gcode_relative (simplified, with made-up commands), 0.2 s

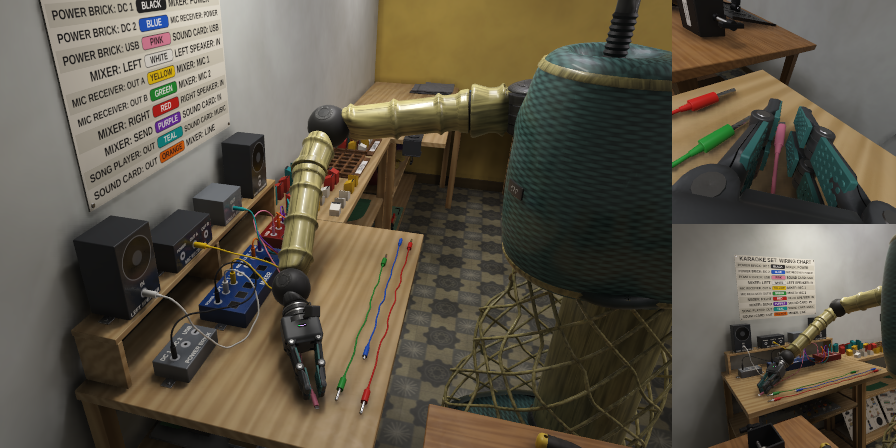R 661 199 30, -11 92 -37, 99 12 0, 18. Base. Camera 736 912 762, -14 -87 -46, -99 15 2

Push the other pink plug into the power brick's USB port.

G91 G1 X0.0 Y0.0 Z0.0 A0.0 B0.0 C0.0 S17.9
